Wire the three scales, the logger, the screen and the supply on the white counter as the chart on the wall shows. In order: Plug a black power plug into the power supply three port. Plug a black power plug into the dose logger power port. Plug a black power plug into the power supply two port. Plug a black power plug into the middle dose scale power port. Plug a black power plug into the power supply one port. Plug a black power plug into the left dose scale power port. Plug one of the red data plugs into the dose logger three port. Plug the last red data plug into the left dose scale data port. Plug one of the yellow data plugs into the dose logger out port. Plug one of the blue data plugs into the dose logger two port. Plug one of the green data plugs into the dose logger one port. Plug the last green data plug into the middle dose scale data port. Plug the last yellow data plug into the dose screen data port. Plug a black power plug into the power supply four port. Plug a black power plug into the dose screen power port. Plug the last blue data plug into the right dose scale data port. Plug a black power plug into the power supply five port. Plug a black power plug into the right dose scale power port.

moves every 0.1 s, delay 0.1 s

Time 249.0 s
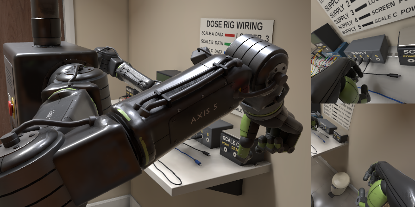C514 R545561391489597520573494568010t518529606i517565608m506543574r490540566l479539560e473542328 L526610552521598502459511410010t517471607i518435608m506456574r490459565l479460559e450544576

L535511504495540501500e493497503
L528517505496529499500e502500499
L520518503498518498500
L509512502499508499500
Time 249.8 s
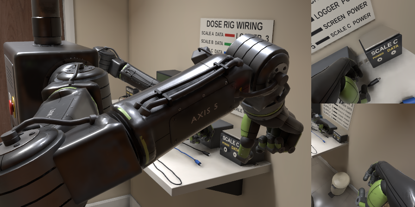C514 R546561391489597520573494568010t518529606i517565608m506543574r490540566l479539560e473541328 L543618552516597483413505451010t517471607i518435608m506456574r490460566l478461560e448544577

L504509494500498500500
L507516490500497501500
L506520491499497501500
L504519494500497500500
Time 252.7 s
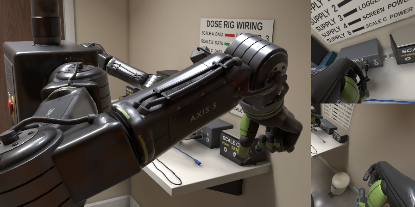C514 R545561391489597520573494568010t518529606i517565608m506543574r490540566l479539560e473541328 L525608565521597491442505419000t518464606i519444608m507456565r490459557l478459552e434541581

L464487552500467501500e478494504
L468487555500467501500e484495502
L469487556500468501500r500499499e488497501
L470486556501469500500e489497501
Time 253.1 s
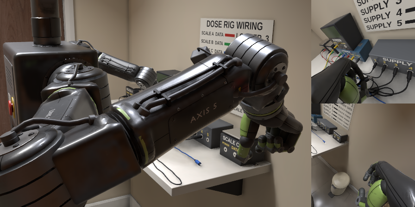C514 R545561391489597520573494568010t518529606i517565608m506543574r490540566l479539560e473541328 L509602587522597502487505401000t518464606i519444608m507455563r490458557l478459551e423539583

L469486556501470500500e491496500
L471487556501473501500e494495500
L473488556501477501500e496496500
L482494548500483500500
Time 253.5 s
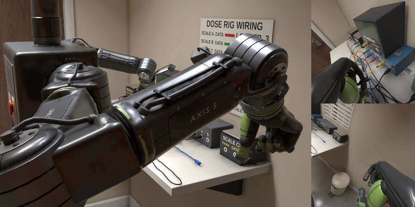C514 R545561391489597520573494568010t518529606i517565608m506543574r490540566l479539560e473541328 L495597611518598512531506405000t518464606i519444608m507455563r490458556l478458551e419537583

L496504536500490500500
L505508521501495500500
L505504508
hold
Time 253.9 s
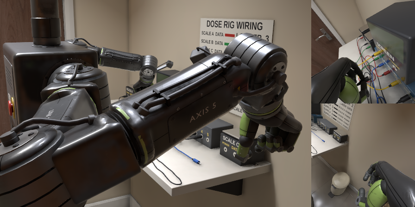C514 R545561391489597520573494568010t518529606i517565608m506543574r490540566l479539560e473541328 L491598627516598515547506412000t518464606i519444608m507455563r490458556l478458551e422538583

hold
hold
hold
L499500500
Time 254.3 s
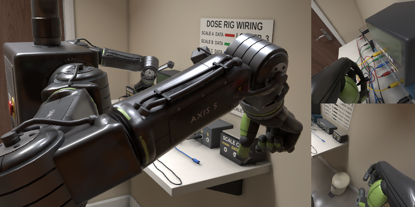C514 R545561391489597520573494568010t518529606i517565608m506543574r490540566l479539560e473541328 L492598628516598516547506412000t518464606i519444608m507455563r490458556l478458551e423538583

L500500499
hold
hold
hold
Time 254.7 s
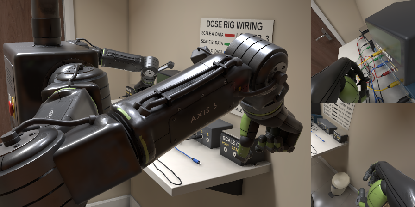C514 R545561391489597520573494568010t518529606i517565608m506543574r490540566l479539560e473541328 L492598628516598516547506412000t518464606i519444608m507455563r490458556l478458551e423538583

L507500504500501501500
L516500508499503501500
L521501509499503501500
L520502509500503501500
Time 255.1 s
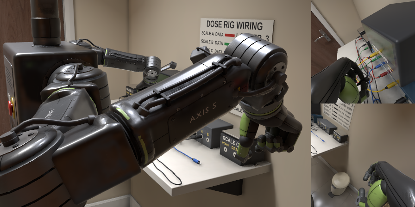C514 R545561391489597520573494568010t518529606i517565608m506543574r490540566l479539560e473541328 L496598629515598515545506411000t518464606i519444608m507455563r490458556l478458551e426538583

L517503508
L512504507
L508504505500500500500
L506502503
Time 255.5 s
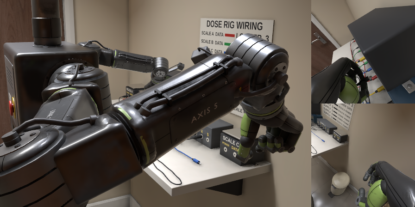C514 R546561391489597520573494568010t518529606i517565608m506543574r490540566l479539560e473541328 L503600633515598514543506410000t518464606i519444608m507455563r490458556l478458551e435540581

L506500503
L506499503
L505499502500496499500
L506499501500493499500
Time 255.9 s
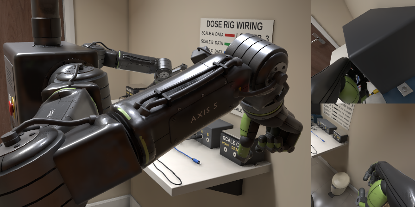C514 R545561391489597520573494568010t518529606i517565608m506543574r490540566l479539560e473541328 L506601635514598514543506410000t518464606i519444608m507455563r490458556l478458551e439541580

L508499502501491499500
L509500503501490499500e523498491
L510500503501490499500e525499490
L512499504500492499500
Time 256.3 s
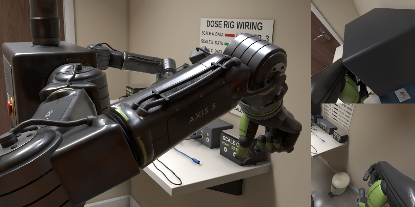C514 R545561391489597520573494568010t518529606i517565608m506543574r490540566l479539560e473541328 L507601635513598516554506416000t517464606i519444608m507455563r490458556l478458551e446541578

L509500503500495500500
L508500502500500500500
L505500502500506500500
L502500501500511500500
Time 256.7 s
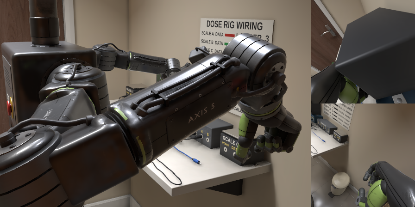C514 R545561391489597520573494568010t518529606i517565608m506543574r490540566l479539560e473541328 L509601636512598518561507421000t515463605i519444608m507455563r490458556l478458551e451542575

L502500501499508500500
L503500500499504500500
hold
hold
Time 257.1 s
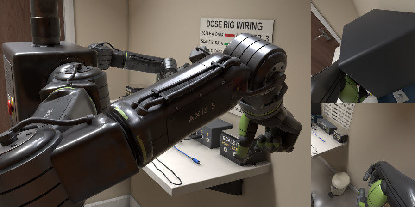C514 R545561391489597520573494568010t518529606i517565608m506543574r490540566l479539560e473541328 L508601636514598516553506415000t516463605i519444608m507455563r490458556l478458551e446541578

L501499499t504482489i504518487
L499499498t501494497i501507497
L499499499t500501500i500499500
Lt499503500i500497500
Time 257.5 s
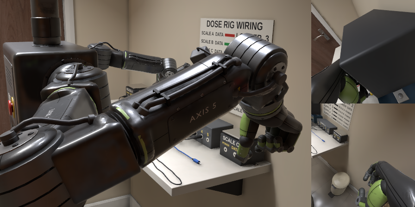C514 R545561391489597520573494568010t518529606i517565608m506543574r490540566l479539560e473541328 L508601636514598516552506415000t516464606i519444608m507455563r490458556l478458551e445541578

L499500499t500505501i500495499
L497498498t500509502i499492499m500501505r500500503l500501501
L489489494t501505500i499492499m500501506r500501504l501503503
L479480489t501502500i499496500m500500506r500502507l501502505
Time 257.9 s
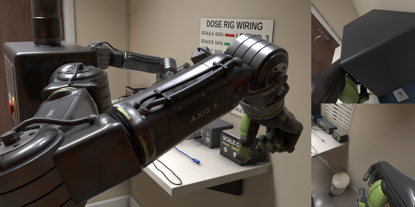C514 R546561391489597520573494568010t518529606i517565608m506543574r490540566l479539560e473541328 L508600635514598515552506415007t516469607i518438608m507455563r490458556l478459552e444541578

L470479476500504500500m500500506r500500504l501501503
L467485462500509500500t501499500i500502500m500500505r500500504l500500502
L482495451500515500500m500501504r500500502l500500502e461495506
L501505444499520500500i500501500e480497502
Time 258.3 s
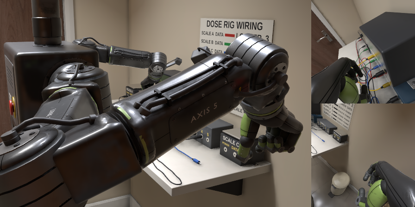C514 R545561391489597520573494568010t518529606i517565608m506543574r490540566l479539560e473541328 L497593625515598515546507412011t517471607i517434608m507456572r490459563l479461556e427537582

L514511441499525500500m500500501r500500502
L520513442499527500500r500500502l500500502
L523514444499529500500
L524514445499531500500r500501501e507503500
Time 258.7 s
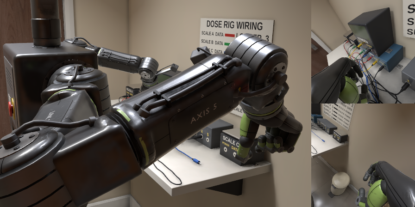C514 R545561391489597520573494568010t518529606i517565608m506543574r490540566l479539560e473542328 L502597600519598509513506401010t517471606i518435608m507457574r490459565l478461558e422537583

L526513446499532500500e511502499
L527513447499532499500e516503497
L527514447499531499500e518504497
L527512446499530499500
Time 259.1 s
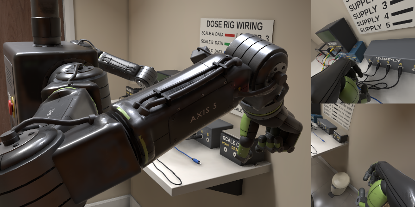C514 R545561391489597520573494568010t518529606i517565608m506543574r490540566l479539560e473541328 L514603576521598498467506406010t517471606i518435608m507457574r490460566l478461559e427539583

L526513445499528500500
L524513445499526500500
L523514447500523499500e530507491
L521516449500520499500e533507488
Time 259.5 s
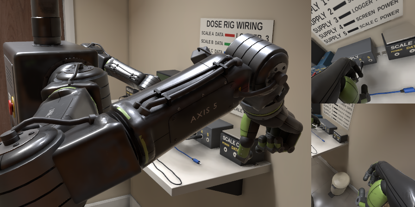C514 R545561391489597520573494568010t518529606i517565608m506543574r490540566l479539560e473541328 L526609552518598488431505428010t517471606i518435608m507457574r490460566l478461559e438542580

L515519462499514499500
L508521478499507499500
L502513492
L500504499500501500500
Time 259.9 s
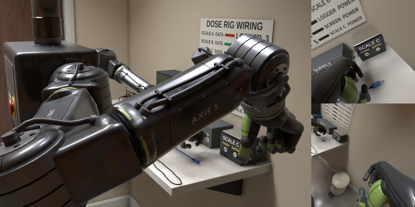C514 R546561391489597520573494568010t518529606i517565608m506543574r490540566l479539560e473541328 L533617535516597484417505445010t517471606i518435608m507457574r490460566l478461559e449547576

hold
hold
hold
hold
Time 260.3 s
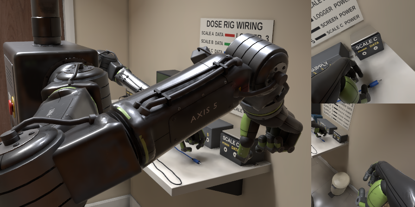C514 R545561391489597520573494568010t518529606i517565608m506543574r490540566l479539560e473541328 L534619535516597484416505446010t517471606i518435608m507457574r490460566l478461559e449547576

hold
L498498502
hold
hold
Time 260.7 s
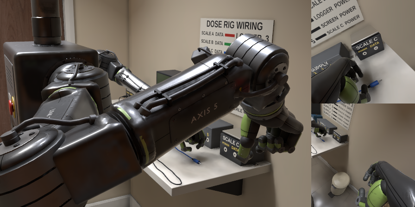C514 R546561391489597520573494568010t518529606i517565608m506543574r490540566l479539560e473541328 L533618535516597484416505446010t517471606i518435608m507457574r490460566l478461559e449547576

hold
L501507495
L504516490499499499500
L504520490
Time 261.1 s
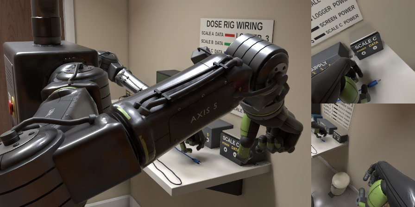C514 R545561391489597520573494568010t518529606i517565608m506543574r490540566l479539560e473541328 L534621533516597484416505446010t517471606i518435608m507457574r490460566l478461559e450548575

L502519494500499500500e509511493
L500515498e505507496
L499509500e502505498
L499504500e501503499
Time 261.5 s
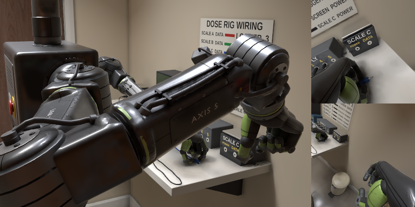C514 R546561391489597520573494568010t518529606i517565608m506543574r490540566l479539560e473541328 L535628531517597484417505445010t517471606i518435608m507457574r490460566l478461559e453553573

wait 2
L499502501
L499501501t500496501i500505500
L499499501
L499497501i501505500
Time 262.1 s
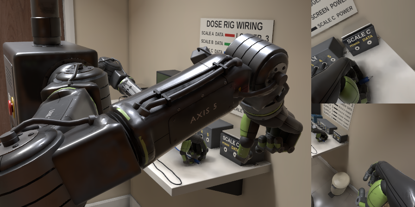C514 R545561391489597520573494568010t518529606i517565608m506543574r490540566l479539560e473541328 L535628531517597484417505445008t517470605i518436608m507457574r490460566l478461559e454554572

Lt500498501i501505500
Li501505500
Lt500498500i500505500
Lt500498498i500504498
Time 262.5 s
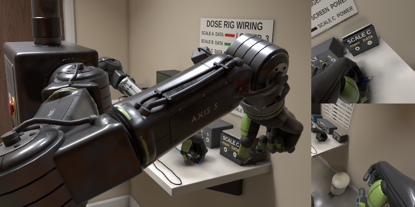C514 R546561391489597520573494568010t518529606i517565608m506543574r490540566l479539560e473541328 L535628531517597484417505444002t517466607i519442608m507456574r490460566l478461559e453553573

Lt502487492i503512492m500500498r500500497l501500498
Lt503479485i505519484m500500497
Lt503477484i505521483m500500497l501499497
Lt503476484i506523483m500500497r500500497
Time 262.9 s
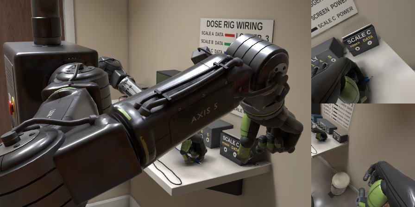C514 R546561391489597520573494568010t518529606i517565608m506543574r490540566l479539560e473541328 L535628531517597484417505444000t518464605i519444607m507456572r490460564l479461558e453553573

Lm500500497l501500498
Lm500500497r500500497l500500498
L499492500499499500500i506523482m500500497r500500497l500500498
L499479500498497500500
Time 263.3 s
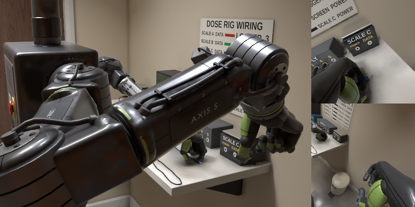C514 R546561391489597520573494568010t518529606i517565608m506543574r490540566l479539560e473541328 L535628531517597484417505444000t518464606i519444608m507456568r491460561l479460555e453553573

L500472499494489501500i506523481m500500497r500500497l500499498
L500475497488477503500e508491497
L502480495484469505500m500500497r499499498l500499498e514495493
L504485492483467505500e517499490
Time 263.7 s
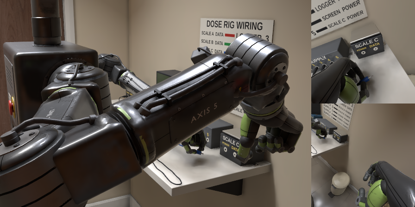C514 R545561391489597520573494568010t518529606i517565608m506543574r490540566l479539560e473541328 L536618530518596478429497430000t518464606i519444608m507456565r491460558l479459553e454550573

L505491490483467505500
L506495488483467505500m500499499r500499499l500499499
L507498488482467505500
L507500487482467505500e517510484
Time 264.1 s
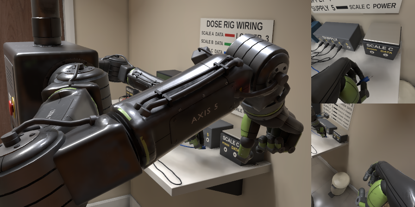C514 R546561391489597520573494568010t518529606i517565608m506543574r490540566l479539560e473541328 L539614525526590465472472408000t518464606i519444608m507456563r490459557l478459552e462552568

L509502487483467505500r500498499e517510483
L511504488483467505500e516513482
L513507492485471504500e513512484
L516511498489479503500
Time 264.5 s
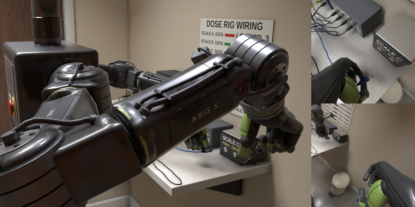C514 R546561391489597520573494568010t518529606i517565608m506543574r490540566l479539560e473541328 L544615519539582458520448417000t518464606i519444608m507455563r490457556l478458551e468557561

L513510502494488502500
L505504503
L500499502
hold
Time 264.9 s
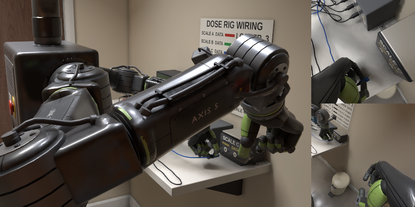C514 R546561391489597520573494568010t518529606i517565608m506543574r490540566l479539560e473541328 L550619519545579459539441429000t518464606i519444608m507455563r490457556l478458551e472560557

hold
hold
hold
hold
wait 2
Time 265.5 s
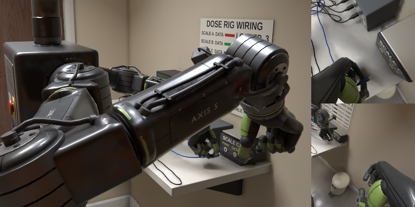C514 R546561391489597520573494568010t518529606i517565608m506543574r490540566l479539560e473541328 L549618519545579459538441429000t518464606i519444608m507455563r490457556l478458551e472560557

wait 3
L507499504500501499500
L515500508500503499500
L518500510
L517501509500502499500
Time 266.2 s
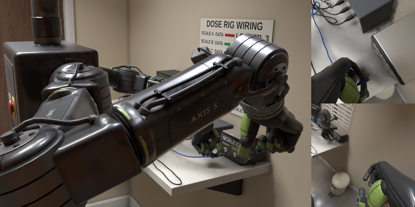C514 R545561391489597520573494568010t518529606i517565608m506543574r490540566l479539560e473541328 L554619522545579458536441428000t518464606i519444608m507455563r490457556l478458551e473560556

L514503508
L511505507501501500500
L508504505t502477485i506523480
L506501503
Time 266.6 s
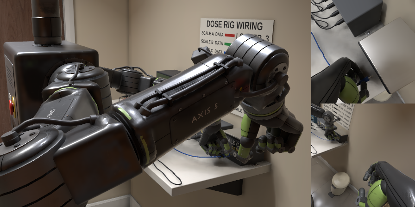C514 R546561391489597520573494568010t518529606i517565608m506543574r490540566l479539560e473541328 L560621525544579457534441427000t518464606i519444608m507455563r490457556l478458551e476560552

L505500504
L504499504
L502499502
hold
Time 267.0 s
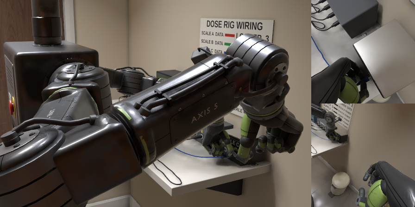C514 R546561391489597520573494568010t518529606i517565608m506543574r490540566l479539560e473541328 L563621526544579458534441427000t518464606i519444608m507455563r490457556l478458551e478560550

hold
L499498501
hold
hold
hold
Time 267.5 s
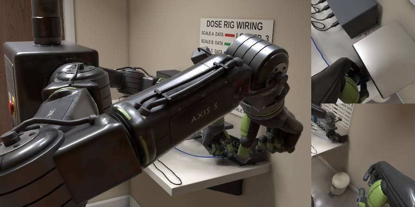C514 R546561391489597520573494568010t518529606i517565608m506543574r490540566l479539560e473541328 L563621526544579458534441427000t518464606i519444608m507455563r490457556l478458551e478560550

hold
L503498501499497501500
L506498502498495503500
L508497503498494504500
L509497504498493504500
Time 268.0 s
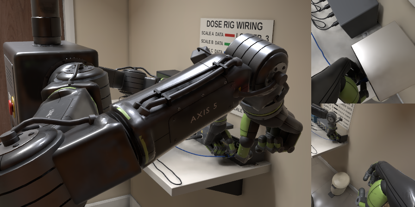C514 R545561391489597520573494568010t518529606i517565608m506543574r490540566l479539560e473541328 L564621527544579458540441430000t517464606i519444608m507455563r490457556l478458551e480560547

L511497504498493504500
L511497505498494503500
L509497504t505478486i506524478
Lt507478484i506524481
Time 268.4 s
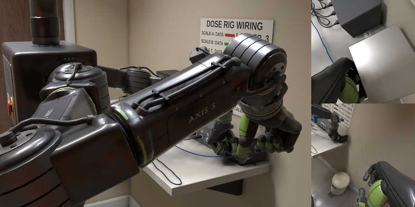C514 R545561391489597520573494568010t518529606i517565608m506543574r490540566l479539560e473541328 L566621528543581459550442436000t514463605i518443609m507455563r490457556l478458551e484558541

L504498503502504497500
L501498502503507495500
L501498502501505496500
L502498502500502498500
